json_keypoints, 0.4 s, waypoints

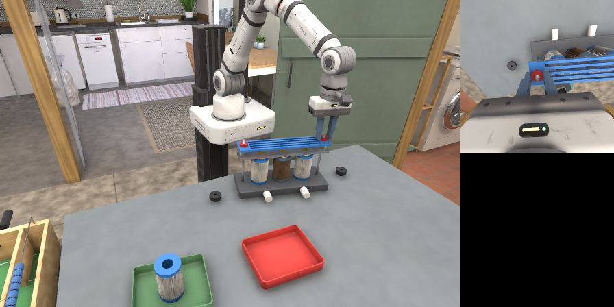R 614 45 178, 0 0 -100, -31 -95 0, 25. Camera 1187 -577 583, -76 40 -51, 46 89 0
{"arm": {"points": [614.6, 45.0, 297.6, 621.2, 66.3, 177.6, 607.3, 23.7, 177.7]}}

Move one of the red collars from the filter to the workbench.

{"arm": {"points": [617.6, 50.2, 335.0, 620.7, 60.3, 215.0, 614.1, 40.1, 215.0]}}
